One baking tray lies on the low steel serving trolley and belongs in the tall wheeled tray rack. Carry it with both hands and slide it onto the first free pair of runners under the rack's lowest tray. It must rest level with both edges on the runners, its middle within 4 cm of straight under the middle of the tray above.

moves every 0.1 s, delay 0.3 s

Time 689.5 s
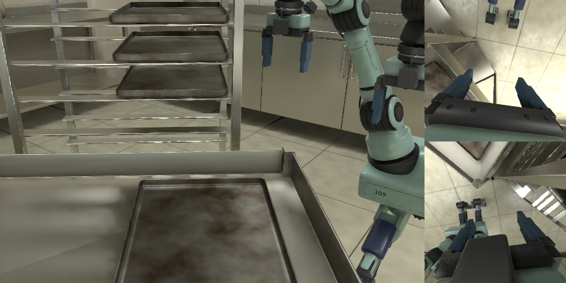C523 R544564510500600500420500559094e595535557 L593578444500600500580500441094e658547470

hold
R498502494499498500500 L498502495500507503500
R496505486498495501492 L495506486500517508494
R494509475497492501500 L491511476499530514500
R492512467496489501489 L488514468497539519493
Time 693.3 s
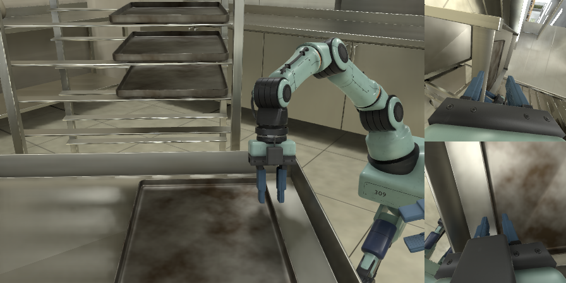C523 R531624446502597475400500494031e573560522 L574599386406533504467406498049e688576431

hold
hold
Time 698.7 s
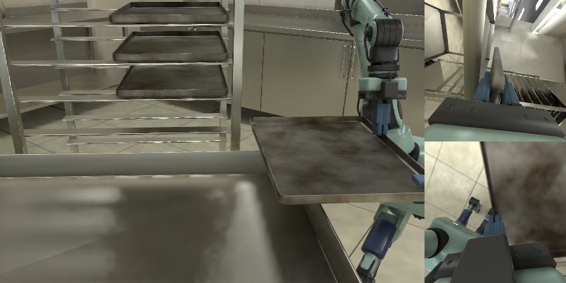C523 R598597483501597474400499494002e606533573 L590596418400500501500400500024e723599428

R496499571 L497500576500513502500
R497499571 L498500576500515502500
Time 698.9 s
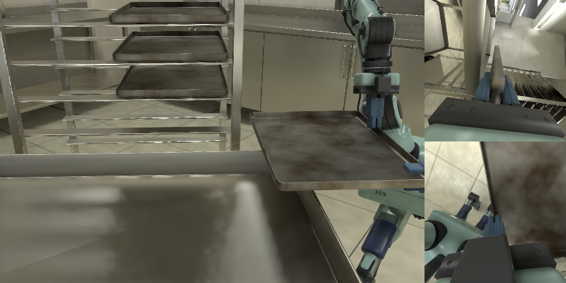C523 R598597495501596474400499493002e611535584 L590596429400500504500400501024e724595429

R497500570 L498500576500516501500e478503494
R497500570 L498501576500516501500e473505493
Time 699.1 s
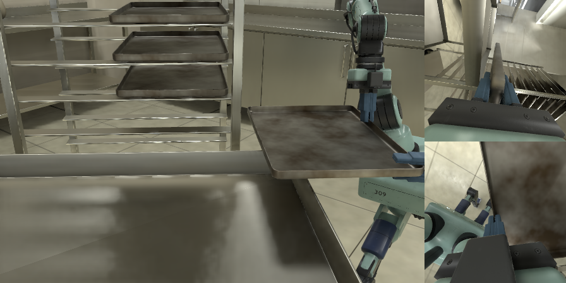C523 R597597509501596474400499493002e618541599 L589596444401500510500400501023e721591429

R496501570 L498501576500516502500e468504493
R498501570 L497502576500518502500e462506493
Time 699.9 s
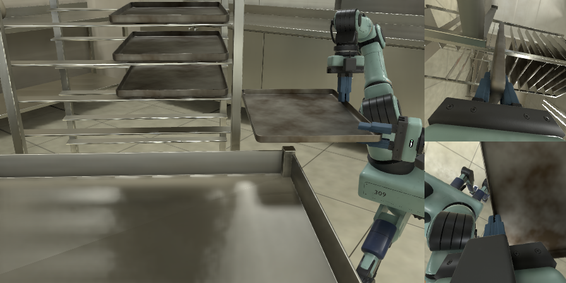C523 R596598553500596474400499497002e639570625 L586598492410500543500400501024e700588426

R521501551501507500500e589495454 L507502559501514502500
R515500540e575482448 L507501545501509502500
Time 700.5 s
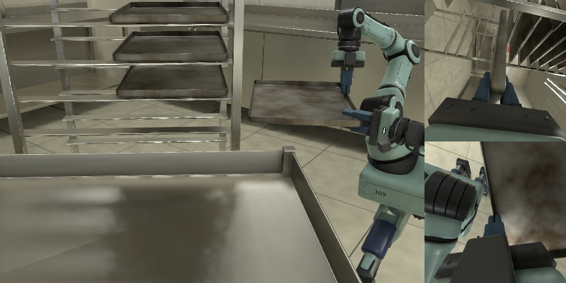C523 R605599577497596474401500512002e668576618 L587599518424500564500400501024e683590427

hold
R498499501 L500499502
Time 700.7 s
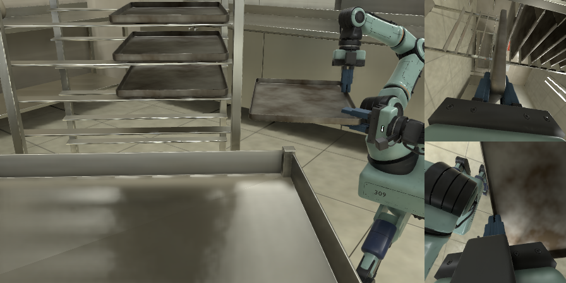C523 R606599579496597474401499513002e673574613 L587599521424500565501400500024e681589427

R489499507500497501500e495490497 L494498507500500501500
R478498513500495501500e489479494 L486498512500498501500
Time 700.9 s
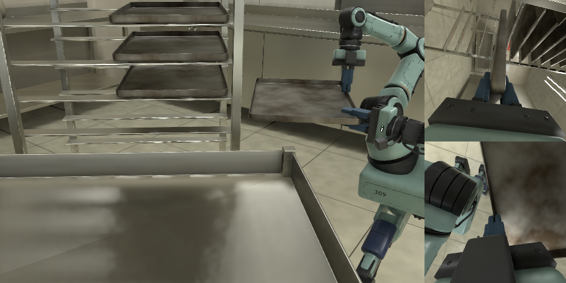C523 R606599579496597474401499513002e674574613 L587599521425500566500400500024e681589427

R467498519500493501500e482468491 L479498517500497501500
R461498521500493501500e475463491 L474498519500496501500
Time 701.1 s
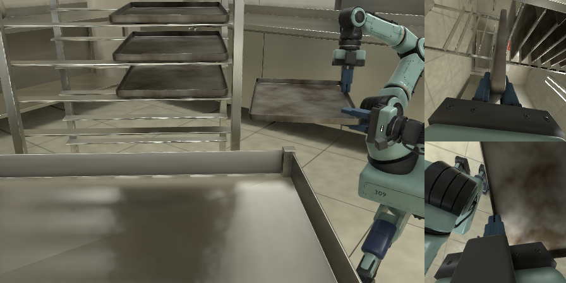C523 R605599580496597474401499513002e673573613 L587599521425500566500400500024e681589428

R458498521500492501500e471461490 L473498519500495502500e463493516
R457499521500492501500e465467495 L472499518500495502500e463496518
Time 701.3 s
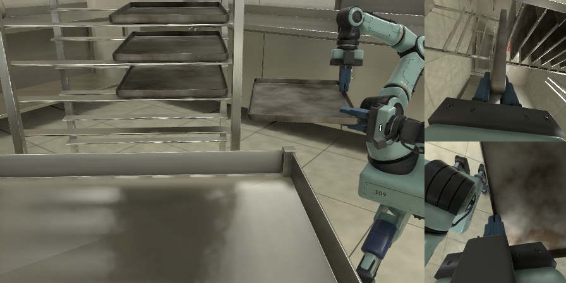C523 R603599581497597474401500511002e672572612 L586599523424500565500400501024e679587429

R456503519500492501500 L471503517500495502500e464498519
R456507517500493501500 L470507516500496502500e465497520
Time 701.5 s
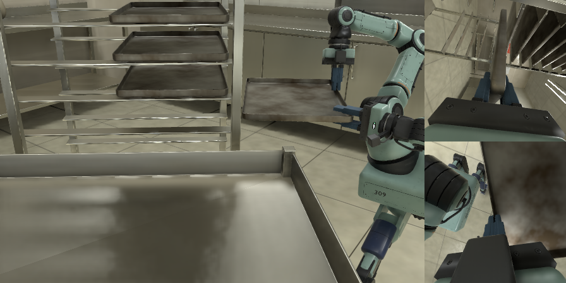C523 R596599585498596474400500507002e667562610 L580599526421501561500400501024e670582433

R456512515500493501500 L469511514500496502500
R457514513500493501500 L469514512500496502500
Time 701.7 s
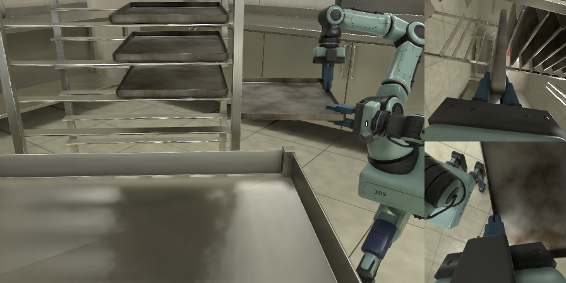C523 R590599588499596474400500504002e664560609 L577599528419501559500400501024e667582434

R457514510500494501500 L469514509500497502500
R460512508501494501500 L470513507500497502531
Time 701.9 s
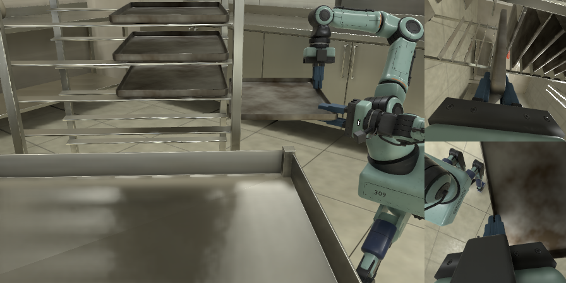C523 R582600591500596474400500500002e654556611 L571600531417501556500400501024e659580439

R470508504 L478508505
hold
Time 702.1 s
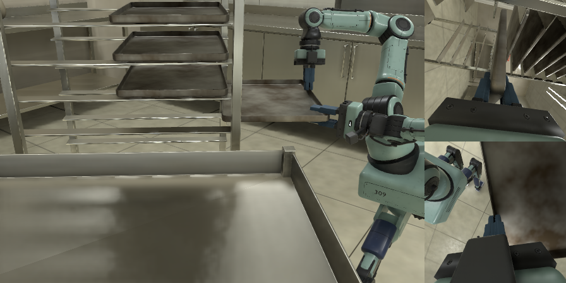C523 R576602593501596473400500498002e650556613 L567602532416501554500400501024e656580441

hold
R497499500 L500500498
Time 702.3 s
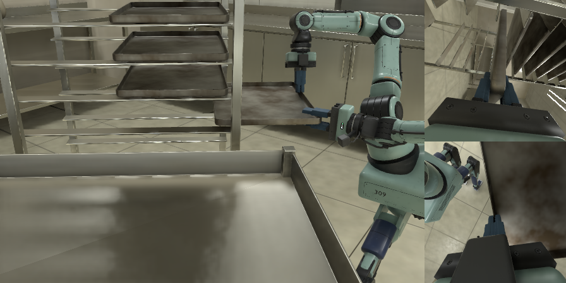C523 R570604594502596474400500495002e643555615 L562604534414500552500400501033e652582443

R488499500 L503500492
R475499499 L507500485
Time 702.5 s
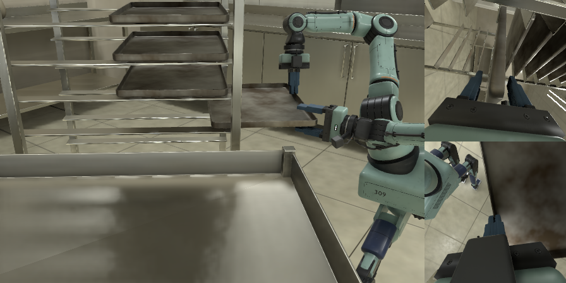C523 R566606594502597474400500492002e639556616 L559605534414500551501400501055e649584444

R461499498500501501500 L512500477e522504482
R451499498 L515500471501500500523
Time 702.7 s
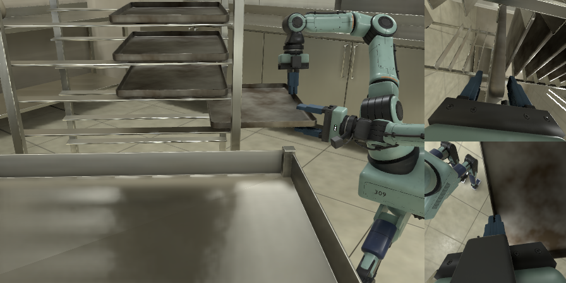C523 R566606594502597474400500492002e639556616 L559605534414499551501400501055e649584444

R446499498 L516500468
R445499498 L517500467500500500530
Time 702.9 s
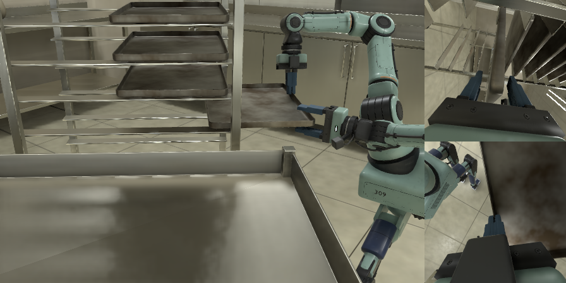C523 R563606594502597474400500492002e636555616 L559605532414499551501400501055e651584443

R449499497 L516500470
R455500497500501501533 L514500473
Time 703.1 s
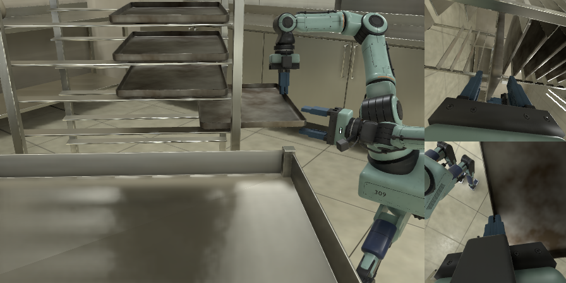C523 R556606594502597474400500492002e629554615 L562605528414499551501400501064e655585440

R469500498 L509500482
L505500490
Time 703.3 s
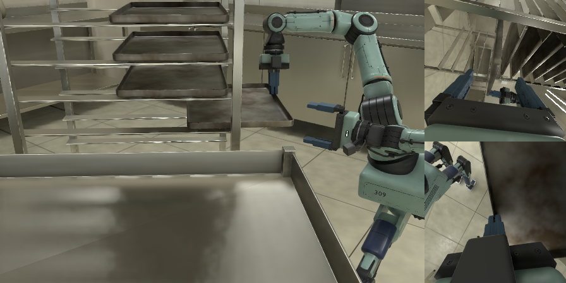C523 R547606593502597474400500493002e620554614 L565605523414499551501400500094e660586436

R495500500500500501500
hold
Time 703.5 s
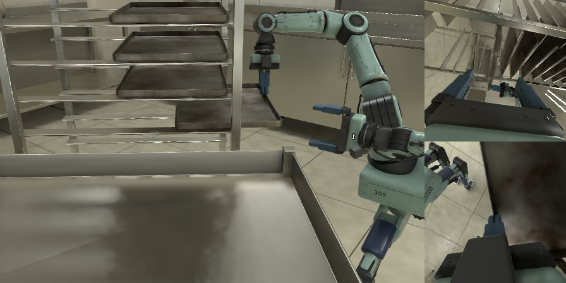C523 R539606593502597474400500493011e613554613 L567605518414499551501400501094e665586434

R500500495501500505500
R500499489503500510500
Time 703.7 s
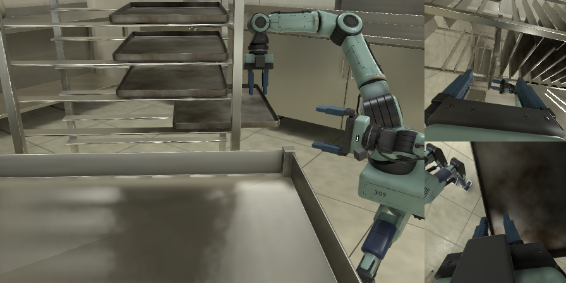C523 R535606592501597474400500493036e609554612 L568605516414499551501400501094e668586432

R501499477507501515500
R502498466510502518500
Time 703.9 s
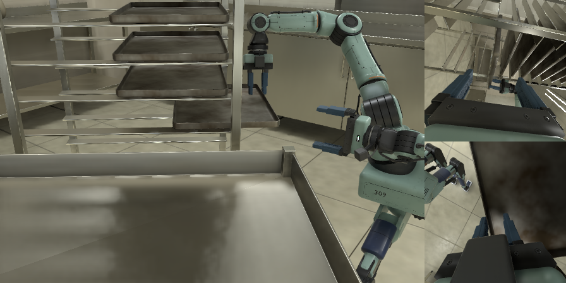C523 R535606592501597474400499493036e609554612 L569605516414499551501400501094e668586432

R503498457512503519500
R503497454513503520500
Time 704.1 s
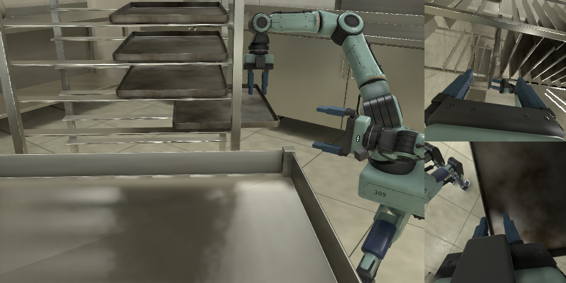C523 R535605591495597476400494493036e613553612 L569605516414499551501400501094e668586432

R503497457512504519500
R503498464510503518500
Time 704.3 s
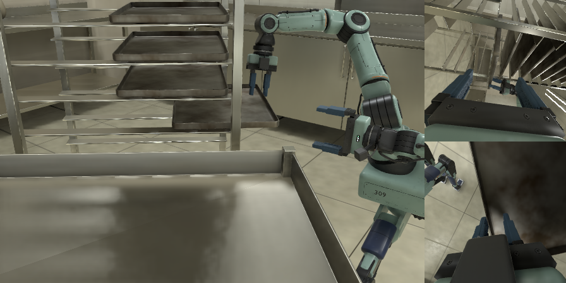C523 R535605585485597481402484494035e619549610 L569605516414499551501400501094e668586432

R502498474507503516500
R502498484504502515500e521497496
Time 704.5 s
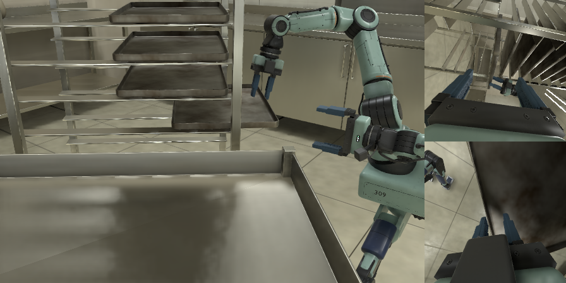C523 R536605578474596489404473494035e624546606 L569605516414499551501400501094e668586432

R501497492501501515500e521501501
R499497497500500515500e522504504
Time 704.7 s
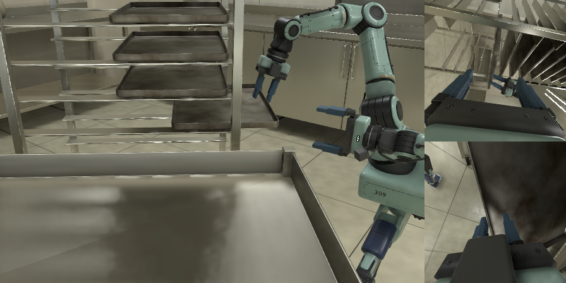C523 R536604573467594494406466494035e626544604 L569605516414499551501400501094e668586432

R494498499499500515500
R488498499499500515500 L500500500
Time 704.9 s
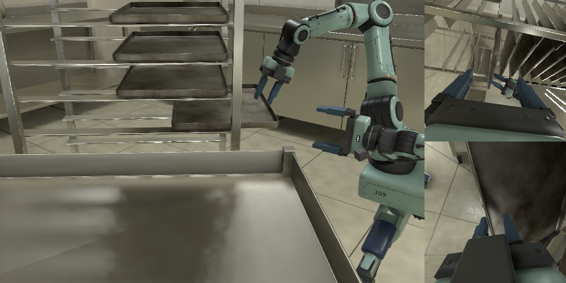C523 R537604570459591497409458494035e629543603 L569605516414499551501400501094e668586432

R479498500499500516500
R471498500499500517500
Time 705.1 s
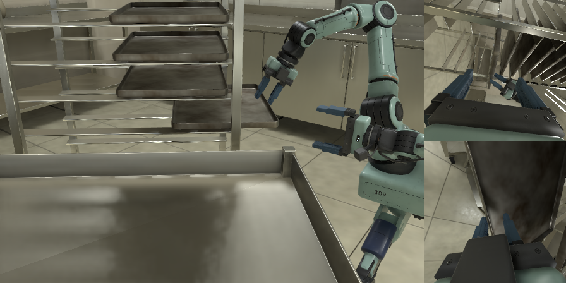C523 R537604569451587497413451495036e633544603 L569605516414499551501400501094e668586432

R464498499499500519500
R460497498500500519500
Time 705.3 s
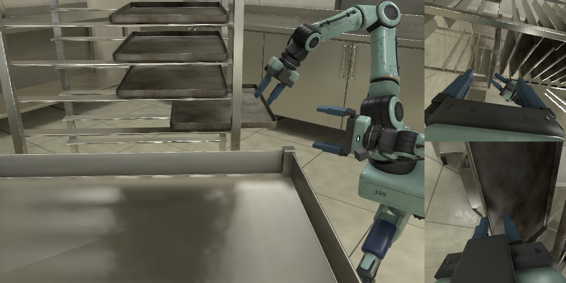C523 R535603569442582496419442495036e636544603 L569605516414499551501400501094e668586432

R462498498500500517500
R466498498500500515500e481478458
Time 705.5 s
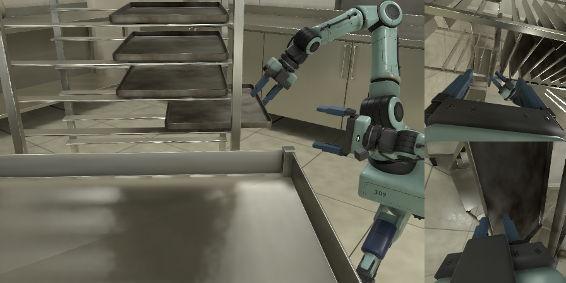C523 R532603569437577496423437495036e636543602 L569605516414499551501400501094e668586432

R471500498499499512500e479485471
R472500498499499510500e477495489
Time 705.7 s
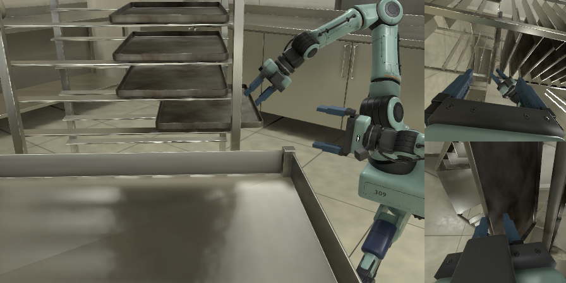C523 R525603569429570496430429496036e634540598 L569605516414499551501400501094e668586432

R469500498e472500498
R466499498499500504500e469502500
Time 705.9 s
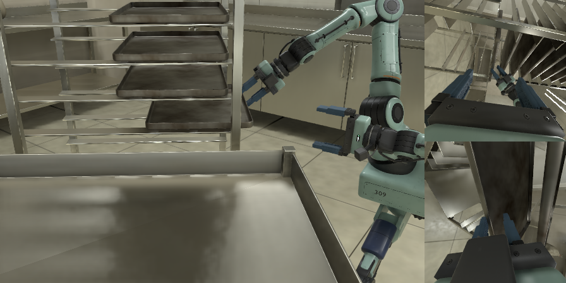C523 R519602568423563496437423496036e631536591 L569605516414499551501400501094e668586432

R468498498
R474499499
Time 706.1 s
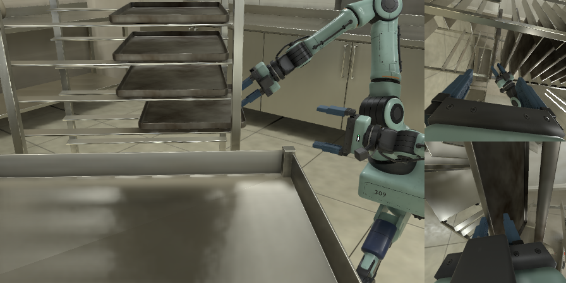C523 R515602568419559495441419496036e628534587 L569605516414499551501400501094e668586432

R483499500
hold
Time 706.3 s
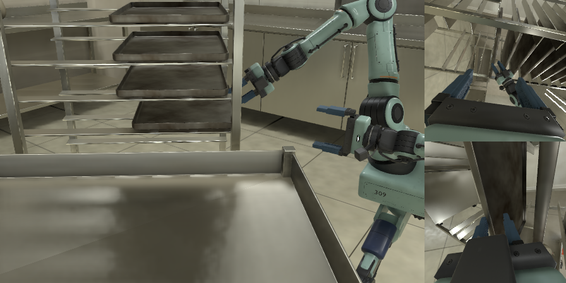C523 R509602567418557495444418497036e620535586 L569605516414499551501400501094e668586432

hold
hold
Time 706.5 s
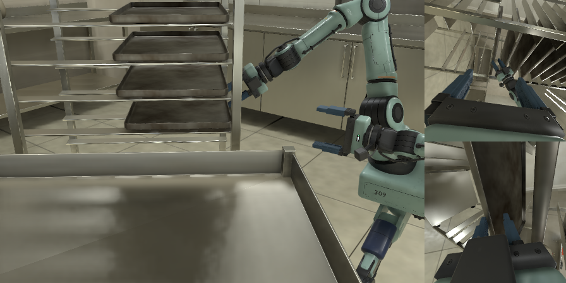C523 R505602567418556494444417497036e618534586 L569605516414499551501400501094e668586432

R516496501
R533492501500500500540
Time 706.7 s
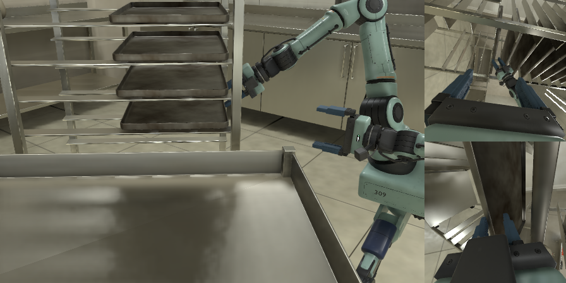C523 R503602567417556494444417497036e616535585 L569605516414499551501400501094e668586432

R553488502
R562485502501500500540e569499493
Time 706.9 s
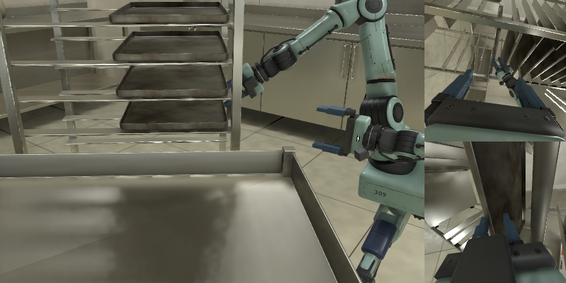C523 R503602567417556494444417497035e616535585 L569605516414499551501400501094e668586432

R561486502501500500518e571507503
R554488501
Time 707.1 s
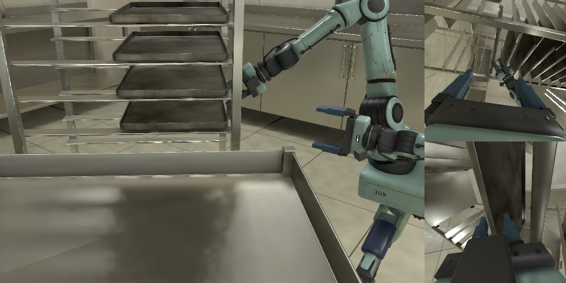C523 R507602567417556494444417497050e620534586 L568605516414499551501400501094e668586432

R537493501
R520498500
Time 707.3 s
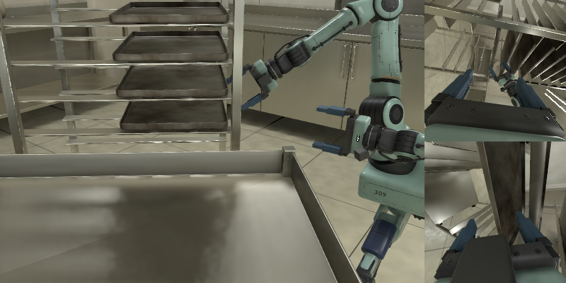C523 R519598568417556495444417497094e637534585 L569605516414499551501400501094e668586432

hold
hold
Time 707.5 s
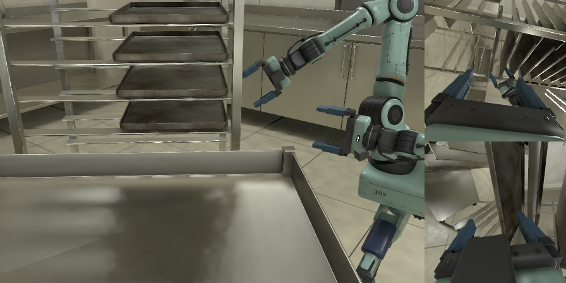C523 R527596569417555495445417496094e646537588 L569605516414499551501400501094e668586432

hold
hold
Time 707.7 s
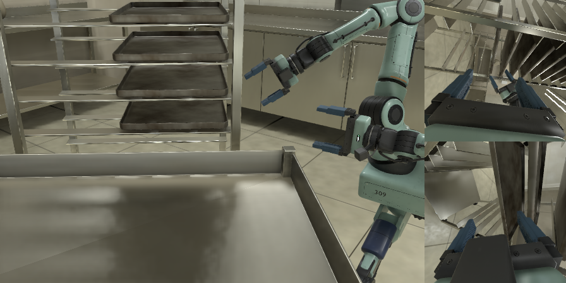C523 R530596569417556495445417496094e647538589 L569605516414499551502400501094e668586432

hold
hold
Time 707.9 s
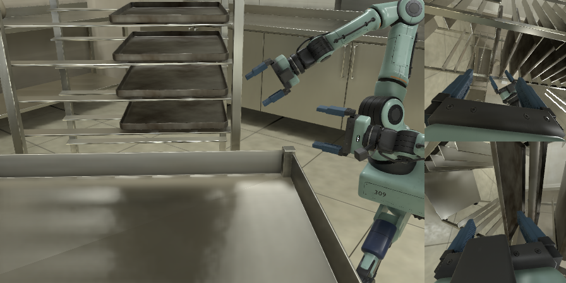C523 R531596569417556495444417496094e648538589 L569605516414499551501400501094e668586432

hold
hold
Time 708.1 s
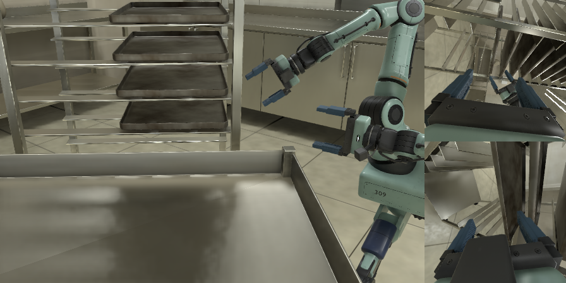C523 R531596569417556495444417496094e648538589 L569605516414499551501400501094e668586432

hold
hold
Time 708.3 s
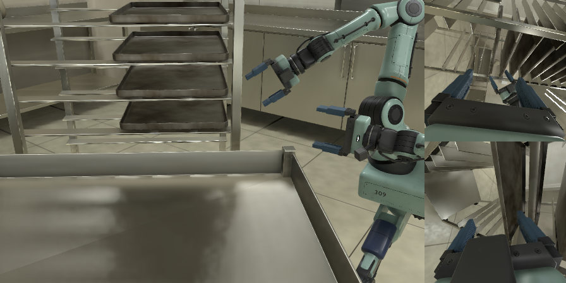C523 R531596569417556495444417496094e648538589 L569605516414499551501400501094e668586432

hold
hold
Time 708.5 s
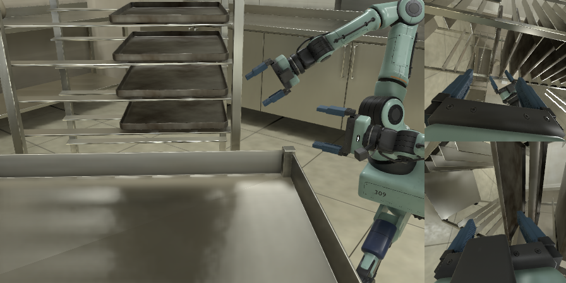C523 R531596569417556495444417496094e648538589 L569605516414499551501400501094e668586432

done
